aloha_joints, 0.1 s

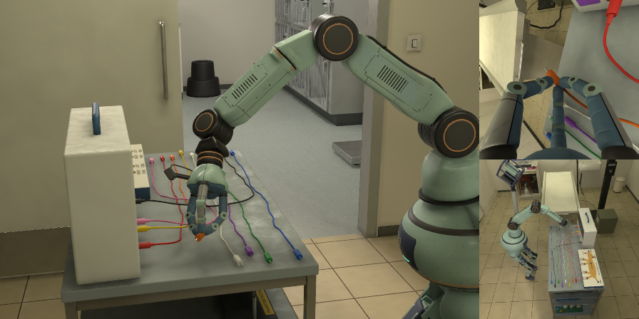R joints -8 38 86 57 53 67, 559 251 74, 5 70 -71, -11 -71 -70, 7, tips 0 -19 147, 11 2 146, -4 1 143. Torso joints 272. Base. Camera 446 1472 621, 3 -95 -30, -100 -2 -1
[-0.134, 0.667, 1.505, 0.992, 0.930, 1.174, 0.05, 0.000, -0.019, 0.147, 0.011, 0.002, 0.146, -0.004, 0.001, 0.143, 0.272, 0.000, 0.000, 0.000]

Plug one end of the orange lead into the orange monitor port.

[-0.103, 0.582, 1.544, 0.996, 0.914, 1.274, 0.07, 0.000, -0.019, 0.147, -0.005, 0.000, 0.139, 0.013, -0.001, 0.131, 0.272, 0.000, 0.000, 0.000]
